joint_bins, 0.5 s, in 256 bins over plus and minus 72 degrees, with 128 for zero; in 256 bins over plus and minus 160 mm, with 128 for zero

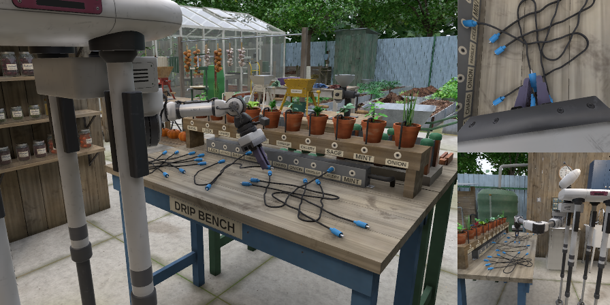R joints -64 86 87 123 -97 -66 18, 673 -88 79, 13 -48 -87, -97 -25 -1, 12. Torso joints 607. Base. Camera -272 -782 438, 71 65 -26, 67 -74 -1

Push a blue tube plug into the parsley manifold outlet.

151 135 132 126 173 123 22 0 128 128 128 128
